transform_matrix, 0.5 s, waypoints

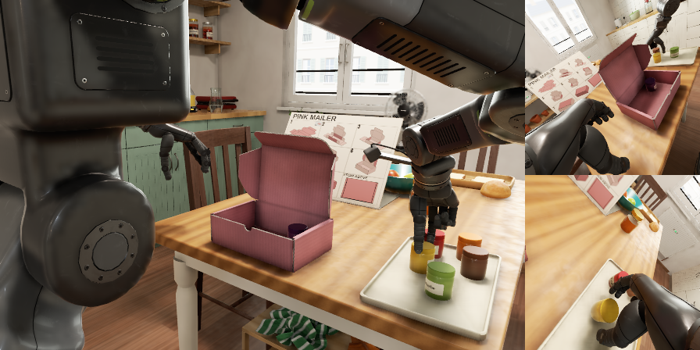R 528 -281 63, -14 -7 -99, 98 9 -15, 66, tips 15 6 124, 24 87 126, 6 87 126, -10 40 66, -22 39 59. L 390 242 153, 0 -25 -97, -84 52 -14, 76, tips 15 -1 124, 21 -92 125, 4 -92 125, -13 -93 122, -28 -94 107. Base. Camera -218 -454 353, 78 59 -22, 61 -79 1
right matrix: -0.102 0.985 -0.141 0.528 0.993 0.094 -0.066 -0.281 -0.052 -0.146 -0.988 0.063; gripper: 0.066; thumb: 0.015 0.006 0.124; index: 0.024 0.087 0.126; middle: 0.006 0.087 0.126; ring: -0.010 0.040 0.066; little: -0.022 0.039 0.059
left matrix: -0.538 -0.843 0.003 0.390 -0.817 0.521 -0.246 0.242 0.206 -0.135 -0.969 0.153; gripper: 0.076; thumb: 0.015 -0.001 0.124; index: 0.021 -0.092 0.125; middle: 0.004 -0.092 0.125; ring: -0.013 -0.093 0.122; little: -0.028 -0.094 0.107
base: 0.000 0.000 0.000

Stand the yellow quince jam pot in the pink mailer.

right matrix: -0.118 0.984 -0.136 0.528 0.992 0.109 -0.071 -0.281 -0.055 -0.143 -0.988 0.055; gripper: 0.058; thumb: 0.015 0.012 0.124; index: 0.024 0.082 0.126; middle: 0.006 0.082 0.126; little: -0.021 0.039 0.059
left matrix: -0.539 -0.843 0.004 0.390 -0.817 0.521 -0.247 0.242 0.206 -0.136 -0.969 0.153; thumb: 0.016 -0.001 0.124; index: 0.021 -0.092 0.126; little: -0.028 -0.095 0.107
